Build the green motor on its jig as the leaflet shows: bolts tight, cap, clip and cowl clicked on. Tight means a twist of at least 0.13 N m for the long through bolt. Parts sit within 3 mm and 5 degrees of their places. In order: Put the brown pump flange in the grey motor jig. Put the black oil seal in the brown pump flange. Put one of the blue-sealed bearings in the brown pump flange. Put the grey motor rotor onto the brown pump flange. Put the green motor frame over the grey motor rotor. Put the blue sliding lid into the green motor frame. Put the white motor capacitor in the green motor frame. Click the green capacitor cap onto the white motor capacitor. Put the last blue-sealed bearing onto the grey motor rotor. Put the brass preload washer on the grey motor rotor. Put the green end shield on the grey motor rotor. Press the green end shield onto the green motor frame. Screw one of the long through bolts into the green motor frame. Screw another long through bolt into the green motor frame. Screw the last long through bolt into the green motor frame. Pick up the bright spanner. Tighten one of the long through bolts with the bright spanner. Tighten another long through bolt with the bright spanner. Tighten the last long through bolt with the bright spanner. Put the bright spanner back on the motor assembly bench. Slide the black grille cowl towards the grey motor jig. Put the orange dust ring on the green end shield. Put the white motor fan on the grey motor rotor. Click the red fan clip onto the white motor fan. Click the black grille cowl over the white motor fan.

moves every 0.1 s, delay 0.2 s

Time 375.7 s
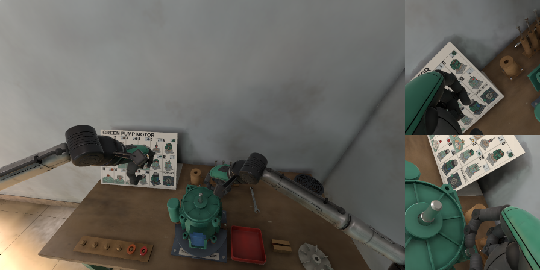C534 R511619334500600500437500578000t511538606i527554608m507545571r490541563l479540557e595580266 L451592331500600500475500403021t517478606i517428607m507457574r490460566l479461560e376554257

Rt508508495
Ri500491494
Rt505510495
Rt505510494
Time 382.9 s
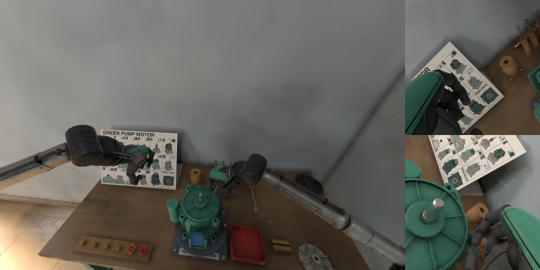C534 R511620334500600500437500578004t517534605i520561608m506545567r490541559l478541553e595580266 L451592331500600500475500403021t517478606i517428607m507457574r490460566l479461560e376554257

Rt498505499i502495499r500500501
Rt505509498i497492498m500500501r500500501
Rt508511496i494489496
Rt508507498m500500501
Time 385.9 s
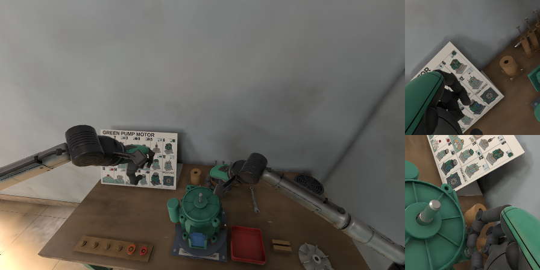C534 R511619335500600500437500578000t511540606i524555608m506544571r490541563l479540557e595580266 L451592331500600500475500403021t517478606i517428607m507457574r490460566l479461560e376554257

Ri497492496
Ri498493496
Rt503505497
Rt499500499i501499499
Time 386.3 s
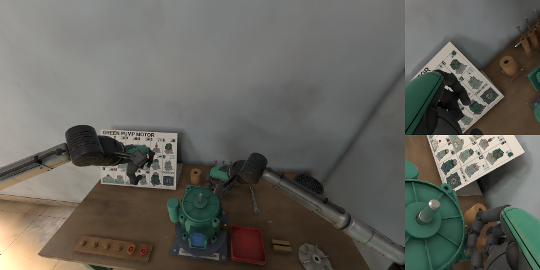C534 R511619335500600500437500578000t511541605i525555608m506544571r490541563l479540557e595580266 L451592331500600500475500403021t517478606i517428607m507457574r490460566l479461560e376554257

Rt496495500i504503500
Ri503504500
Rt501494501i499505501
Rt506496501i494506501
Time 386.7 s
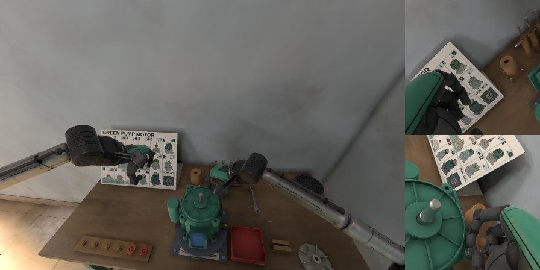C534 R511619334500600500437500578000t509539605i527556607m506544571r490541563l479540557e595580266 L451592331500600500475500403021t517478606i517428607m507457574r490460566l479461560e376554257

Rt509497500i492505501
Rt499500500i501500500
Rt501499500i499500500m500499502r500500501
Rt503498501i497501500m500499503r500500502l500499503
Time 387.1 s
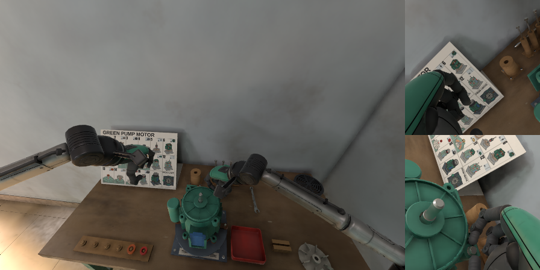C534 R511620334500600500437500578004t515534605i521562608m506544571r490541563l479540557e595580266 L451592331500600500475500403021t517478606i517428607m507457574r490460566l479461560e376554257

Rt505497501i495502500
Rt503504501i498495500r500499503
Ri499495500r500499502
Rt500504500i499500500
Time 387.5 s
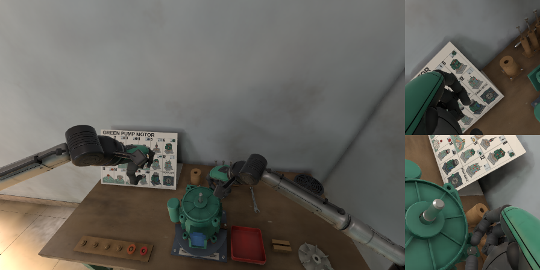C534 R511620334500600500437500578006t517532606i519562608m506543574r490541565l478539559e595580266 L451592331500600500475500403021t517478606i517428607m507457574r490460566l479461560e376554257

Rt500499499i500498499
Rt501502497i501495497m500500499r500500499l501500499
Rt501504497i502492496m500500497r500500497l501500497
Rt500502499i501495498m500500497
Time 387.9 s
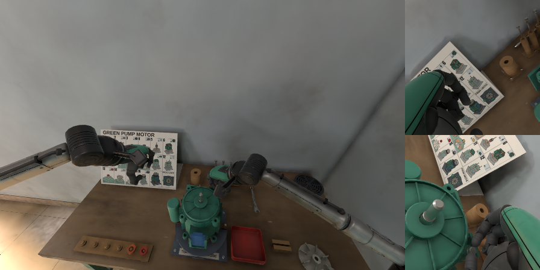C534 R511620334500600500437500578002t518535606i518560608m506543574r490540566l479539560e595580266 L451592331500600500475500403021t517478606i517428607m507457574r490460566l479461560e376554257

Rt500502499i500496498m500500497r500500497l500500497
Rt500503499i500495498m500500497r500500497
Rt501504498m500500497l500500498
Rt501505498i501494497m500500497r500501498l500501498
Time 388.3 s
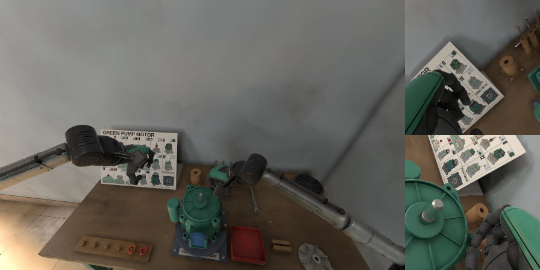C534 R511620334500600500437500578000t518536605i518558607m506544569r490540562l479540556e595580266 L451592331500600500475500403021t517478606i517428607m507457574r490460566l479461560e376554257

Rt501506498i501493497r500501498
Rm500501498l500501498
Rt501507497i502492496m500501498r499501498
Ri502491495m500501498l500501498
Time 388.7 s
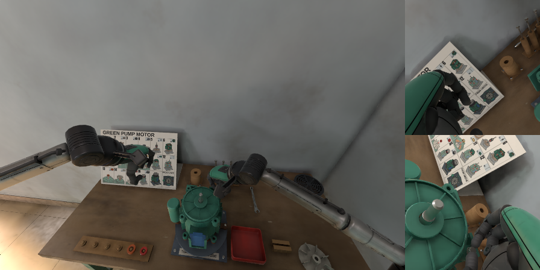C534 R511620334500600500437500578000t518536605i518558608m506544566r490541559l478541554e595580266 L451592331500600500475500403021t517478606i517428607m507457574r490460566l479461560e376554257

Rt501508496i502490495m500500498r500501498
Rm500500498r500501498
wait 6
Rt501506497i501495497m500500501r500500501l500500501
Rt500498500i500504500m500500502r500499502
Rt499497500i501505500m500500503r500499502l500499502
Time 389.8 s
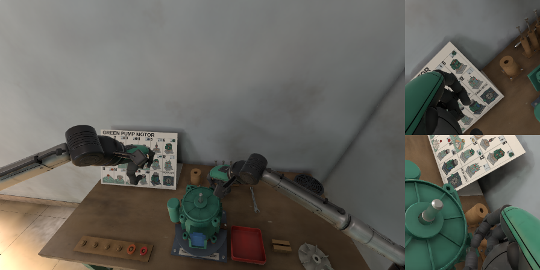C534 R511620334500600500437500578000t518536606i519558608m506545563r490542557l478542552e595580266 L451592331500600500475500403021t517478606i517428607m507457574r490460566l479461560e376554257

Rt496497500i504503500m500500503r500500502l501499502
Rt492499500i507500500r500500502
Rt491502500i509497500m500500502r500500502l501500502
Rt493504500i505496500
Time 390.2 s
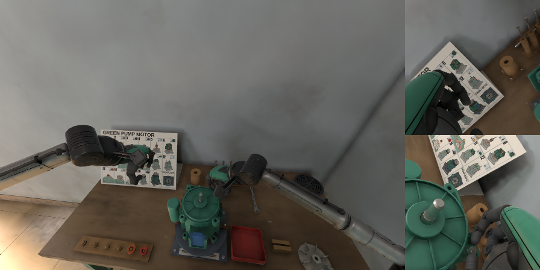C534 R511620334500600500437500577005t514534605i523562608m506545567r490542560l479541554e595580266 L451592331500600500475500403021t517478606i517428607m507457574r490460566l479461560e376554257

Rt499506499i500494499r500500501
Rt505509498i495491498m500500501r500500501l500500501
Rt508511496i494489495
Rt508507498i495491496m500500501
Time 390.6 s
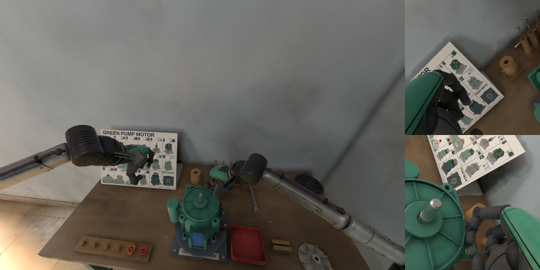C534 R511620334500600500437500578000t509540605i526556607m506544568r490541561l479541556e595580266 L451592331500600500475500403021t517478606i517428607m507457574r490460566l479461560e376554257

hold
Rt509506496r500500501
Rt509507495m500500501
Rt509508495i497491494
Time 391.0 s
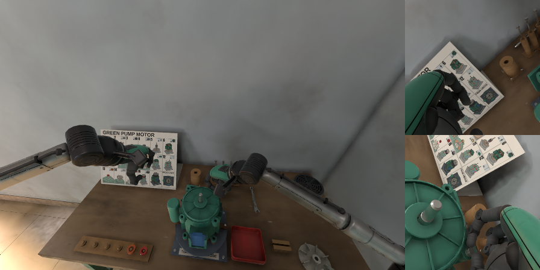C534 R511619335500600500437500578000t511540606i524557609m506544569r490541562l478541556e595580266 L451592331500600500475500403021t517478606i517428607m507457574r490460566l479461560e376554257

Rt509508494l500500501
Rt509509494i496490493
Rt509509494
Ri500490494
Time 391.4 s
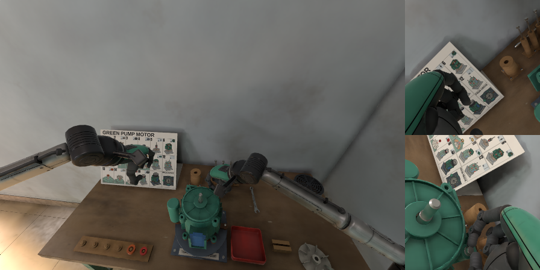C534 R511619335500600500437500578000t513539605i523557609m506544570r490541563l478541557e595580266 L451592331500600500475500403021t517478606i517428607m507457574r490460566l479461560e376554257

Rt505498500i500501500
Rt505496500i500505500
Rt504495500i499506500
Rt499497500i501504500
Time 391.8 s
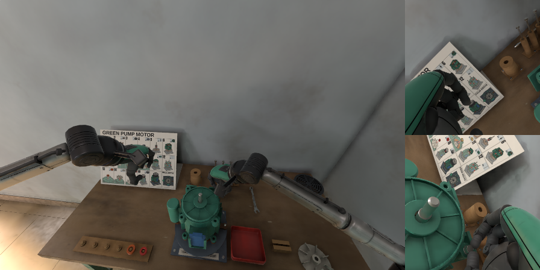C534 R511619335500600500437500578000t518537606i519558608m506544570r490541563l478541557e595580266 L451592331500600500475500403021t517478606i517428607m507457574r490460566l479461560e376554257

Rt493499500i506501500
Rt489502500i510497500
Rt489503500i508496500
Rt495505499i503495499
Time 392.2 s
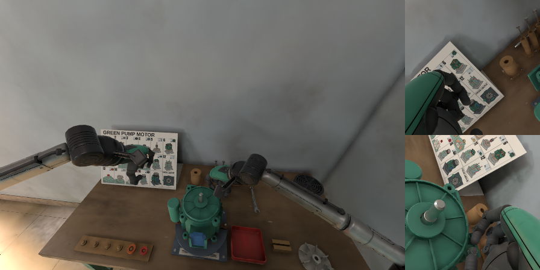C534 R511620334500600500437500577004t513534606i525562608m506544570r490541563l478541557e595580266 L451592331500600500475500403021t517478606i517428607m507457574r490460566l479461560e376554257

Rt502508498i497491497
Rt508511497i494488495
Rt509508498
hold
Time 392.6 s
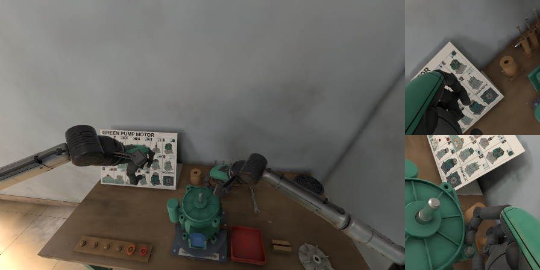C534 R511620335500600500437500578000t511542604i527557609m506544570r490541563l478541557e595580266 L451593331500600500475500403021t517478606i517428607m507457574r490460566l479461560e376554257

Rt507503499i495490494
Ri494490493
Rt507502499i494490492
hold
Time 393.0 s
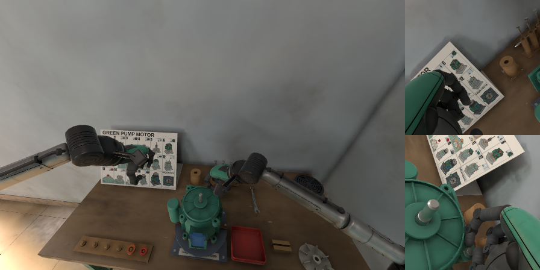C534 R511619335500600500437500578000t513546602i525557610m506544570r490541563l478541557e594580266 L451593331500600500475500403021t517478606i517428607m507457574r490460566l479461560e376554257

Rt507501499i498493495
Rt508502498
hold
Rt506491503i499503501
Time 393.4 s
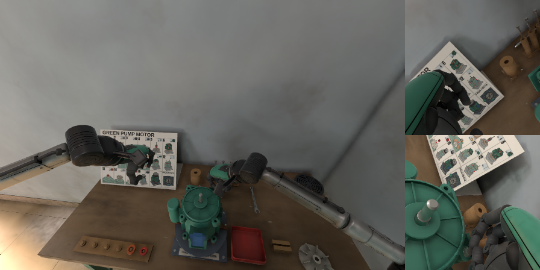C534 R511619335500600500437500578000t514546602i520555607m506544570r490541563l478541557e595580266 L451593331500600500475500403021t517478606i517428607m507457574r490460566l479461560e376554257

Rt506489504i499506502
Rt507489503i499508501
Rt505491503
R496500494t500495502i504502500
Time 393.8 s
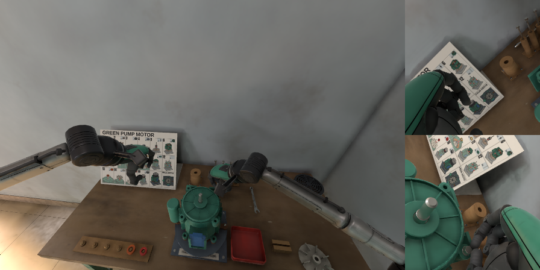C534 R512620335500600500437500578000t515538603i518560608m506544570r490541563l478541557e594580266 L451592331500600500475500403021t517478606i517428607m507457574r490460566l479461560e376554257

Rt491500501i508499500
Rt489503501i510496500
Rt493504500i506495500
Rt500507499i500493499
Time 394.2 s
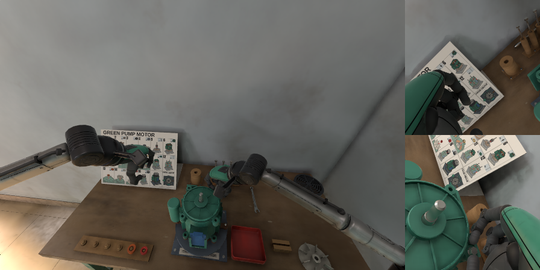C534 R511620334500600500437500578004t513534605i524562608m506544570r490541563l478541557e595580266 L451592331500600500475500403021t517478606i517428607m507457574r490460566l479461560e376554257

Rt506510497i495490497
Rt508511496i494489495
Rt507506498i495492496
Rt508506497i495492495
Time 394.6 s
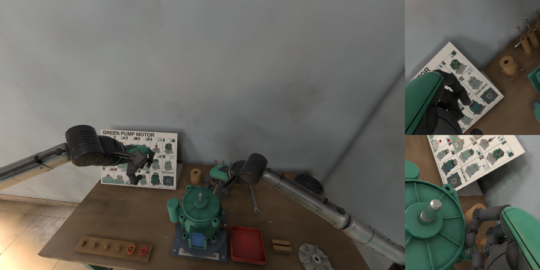C534 R511619335500600500437500578000t510541605i527555608m506544570r490541563l478541557e595580266 L451592331500600500475500403021t517478606i517428607m507457574r490460566l479461560e376554257

hold
Rt509506495i496492494
Rt509507495
Rt510507495i496492494
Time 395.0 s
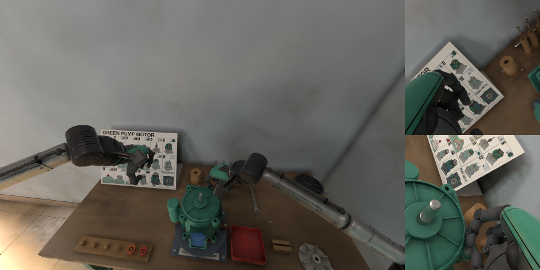C534 R511619335500600500437500578000t511541605i525555608m506544570r490541563l478541557e595580266 L451592331500600500475500403021t517478606i517428607m507457574r490460566l479461560e376554257

hold
Rt510508495i498491495
hold
Rt507495500i497503500
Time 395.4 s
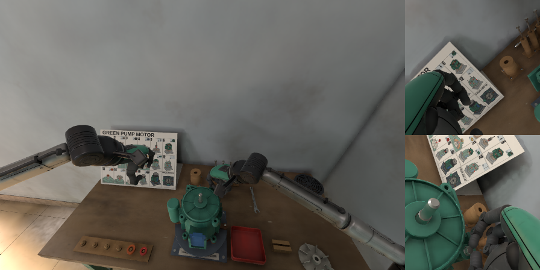C534 R511619335500600500437500578000t513540605i521556608m506544570r490541563l478541557e595580266 L451592331500600500475500403021t517478606i517428607m507457574r490460566l479461560e376554257

Rt507494500i498506500
hold
Rt499498500i502504500
R500499500t492500500i507500500
